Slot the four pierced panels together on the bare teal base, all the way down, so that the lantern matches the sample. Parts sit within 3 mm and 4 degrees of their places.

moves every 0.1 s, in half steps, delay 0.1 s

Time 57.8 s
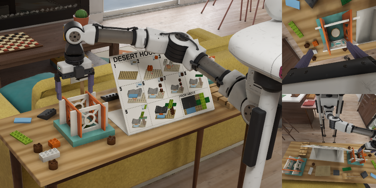C526 R449682624499600502584500555110e539637637

R536464483500500500500
R523476490
R510488494
hold
hold
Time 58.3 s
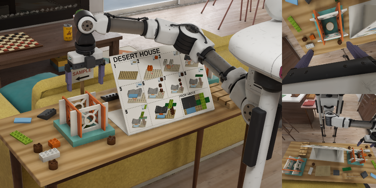C526 R456675621499600502584500555110e543634639

hold
hold
hold
hold
hold
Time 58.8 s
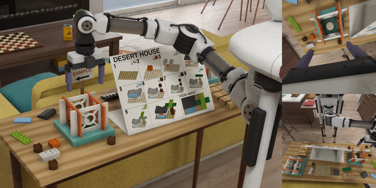C526 R456675620499600502584500555110e543634639

hold
hold
hold
hold
hold
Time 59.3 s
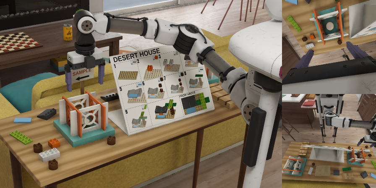C526 R456675620499600502584500555110e543634639

done
